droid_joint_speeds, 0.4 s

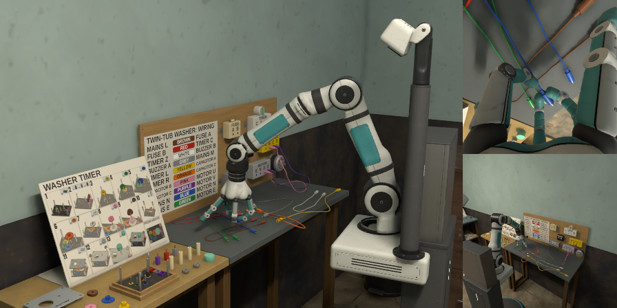R joints -11 15 111 -4 51 -136, 545 83 48, 6 -4 -100, -86 51 -7, 20, tips 0 -17 132, 111 -36 131, 11 14 133, -11 14 133, -111 -36 131. Torso joints 528. Base. Camera -268 1811 721, 42 -88 -22, -90 -43 0

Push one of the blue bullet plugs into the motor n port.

[-0.24, -0.42, 0.41, 0.03, 0.05, 0.42, 0.97, 0.000, 0.000, 0.000, 0.000, 0.000, 0.000, -0.003, 0.001, -0.003, 0.002, 0.000, 0.000, 0.000, 0.000, 0.000, 0.000, 0.000, 0.000, 0.000]
